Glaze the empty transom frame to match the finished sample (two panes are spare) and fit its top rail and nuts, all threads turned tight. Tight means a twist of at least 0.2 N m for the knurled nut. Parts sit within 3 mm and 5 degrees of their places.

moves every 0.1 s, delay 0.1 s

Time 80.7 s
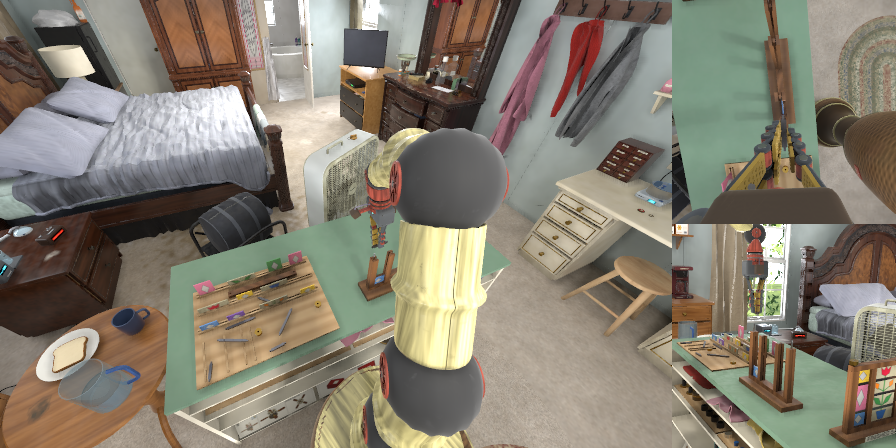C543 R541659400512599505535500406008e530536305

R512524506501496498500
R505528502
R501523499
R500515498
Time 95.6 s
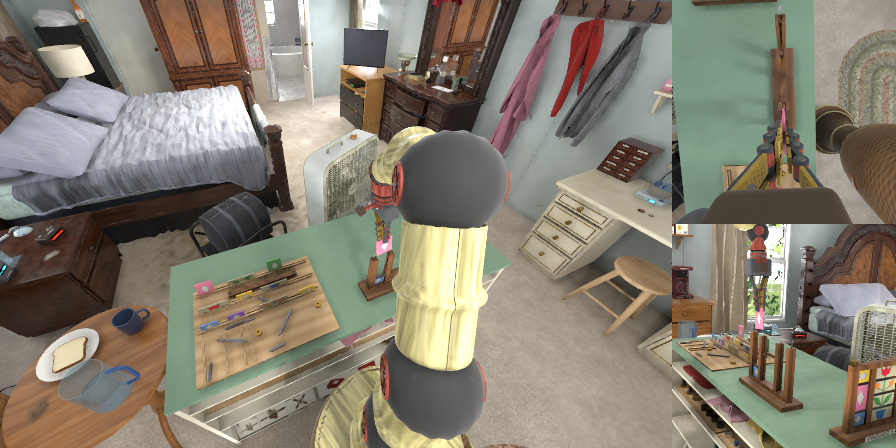C543 R544657402514599506540500408003e531537306

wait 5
R499498497
hold
hold
hold
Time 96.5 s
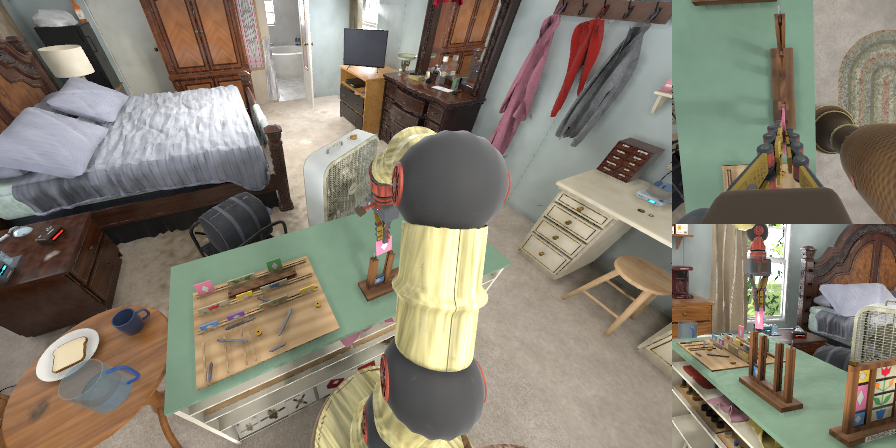C543 R544657401514599506540500408003e531537305

R500501498501500500500
R499504497
R499505497501500499500
R499504498
R500504498
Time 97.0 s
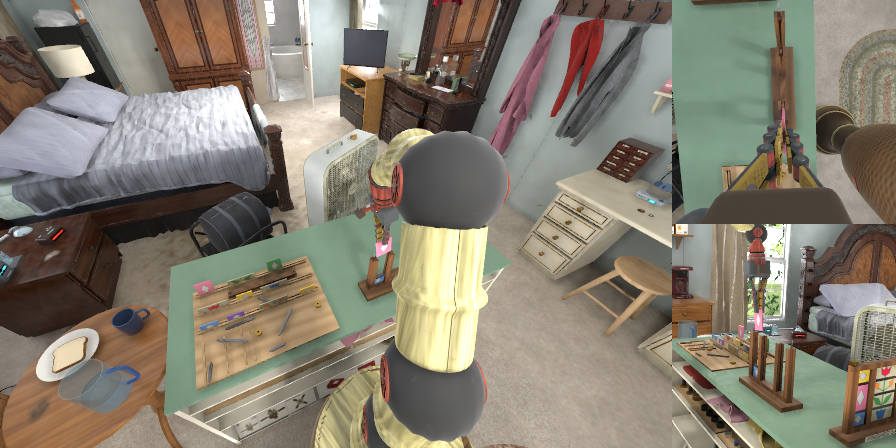C543 R544659401514599507540500408003e531537305

R500505498
R499503498
R499501498500500501500
R501499499499500505500
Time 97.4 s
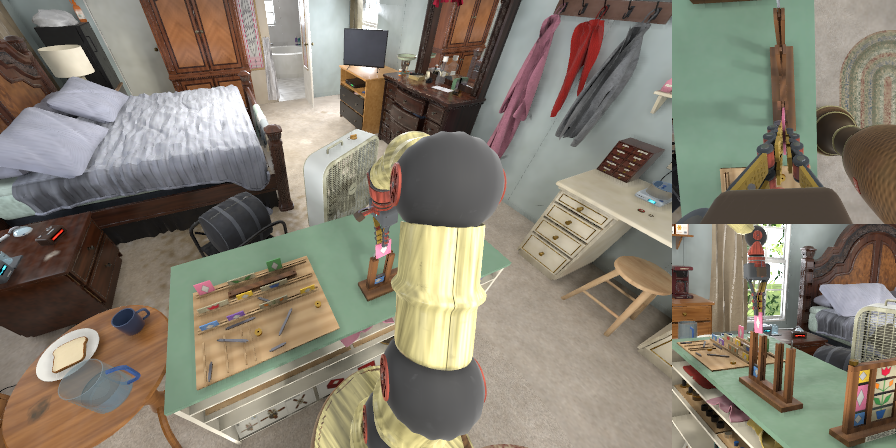C543 R543661401515599507540500408003e531537306

R504501501497500508500
R505502501496500510500
R505504501496500509500
R503509500
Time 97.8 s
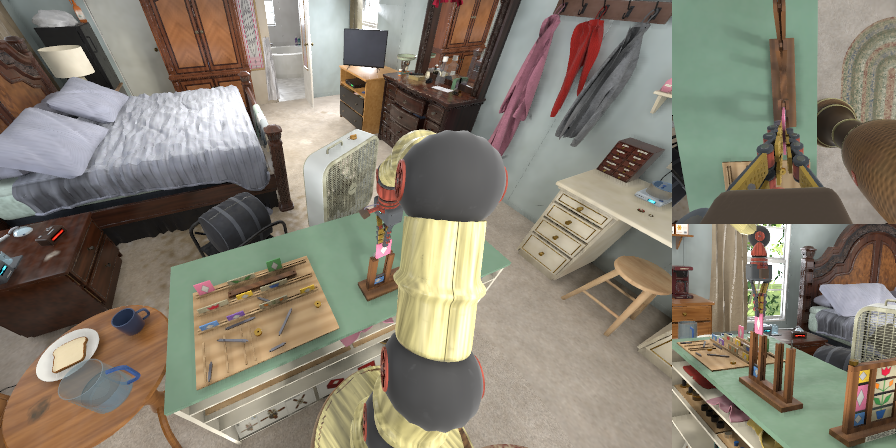C543 R545662402505600503540501408003e533538310

R501515499
R500525498
R500533498
R500540498
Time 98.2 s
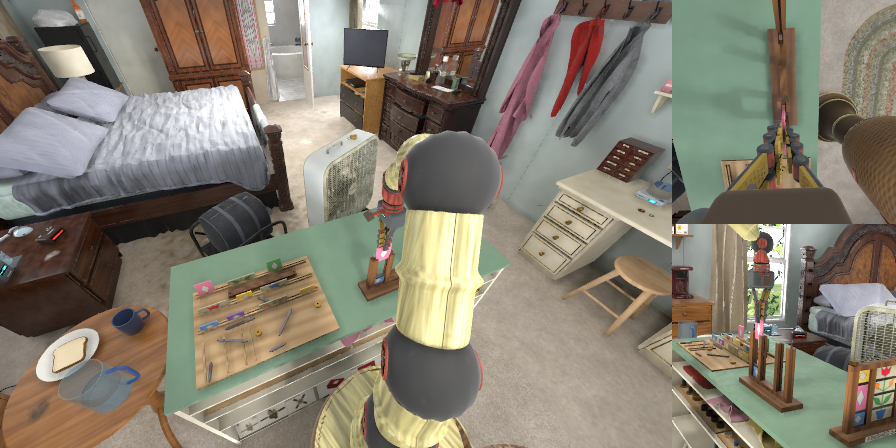C543 R546669402501600501540501408003e535541315

R500541499500500501500
R500535498
R499527498
R500519498
